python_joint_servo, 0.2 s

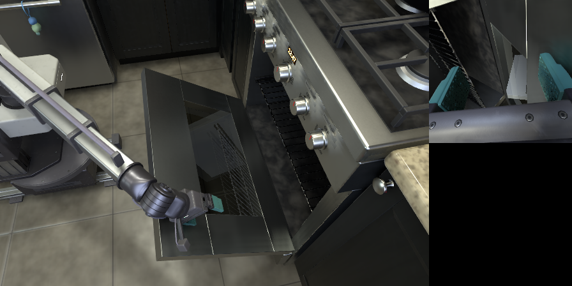R joints 51 167 167 32 -68 32, 623 -571 507, 62 1 -78, -78 -1 -62, 93. Torso joints 180. Base. Camera 588 -881 1304, 11 56 -82, 98 -20 0
arm.servo_j([0.895, 0.167, 0.167, 0.559, -1.181, 0.553])
arm.gripper.move(0.093)
torso.move(0.180)
base.move(0.000, 0.000, 0.000)

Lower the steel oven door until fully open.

arm.servo_j([0.895, 0.167, 0.167, 0.558, -1.182, 0.553])
arm.gripper.move(0.094)
torso.move(0.152)
